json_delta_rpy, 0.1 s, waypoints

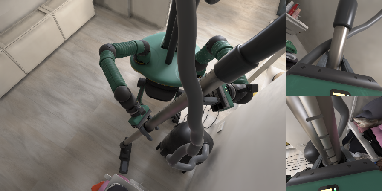R 621 40 677, 29 69 -66, 95 -28 12, 55. L 603 101 1113, 47 -75 46, -87 -48 11, 42. Base. Camera 865 30 1514, -45 -11 -88, -30 95 4

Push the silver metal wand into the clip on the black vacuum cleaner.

{"right": {"position": {"x": -2.9, "y": 2.6, "z": 7.4}, "rotation": {"roll": -0.3, "pitch": 1.0, "yaw": -1.6}, "grip": 0.42}, "left": {"position": {"x": -1.0, "y": -3.8, "z": 5.7}, "rotation": {"roll": -1.4, "pitch": -0.9, "yaw": 0.3}, "grip": 0.30}, "base": {"forward": -0.1, "left": 0.2, "turn_left": 0.0}}
